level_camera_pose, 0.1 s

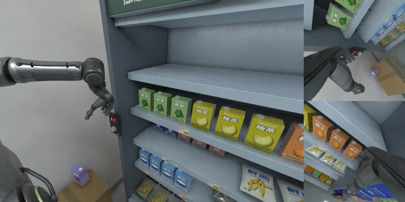R 666 244 60, 0 100 0, 58 0 81, 114, tips 18 -13 147, 25 124 148, 5 125 149, -15 125 145, -33 123 122. L -264 315 552, -54 84 -3, -42 -29 -86, 95, tips 18 1 148, 25 -112 149, 5 -112 149, -15 -113 145, -32 -110 129. Camera 1680, 0 40 92, 100 0 0
R667561265500600500558500581114t500500500i500500500m500500500r500500500l500500500 L434579388446584497458471414095t500500500i500500500m500500500r500500500l500500500

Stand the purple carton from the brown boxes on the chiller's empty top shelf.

R666561265500600500559500581114 L428593391441581500459470414095t500499500m500501500l499496498
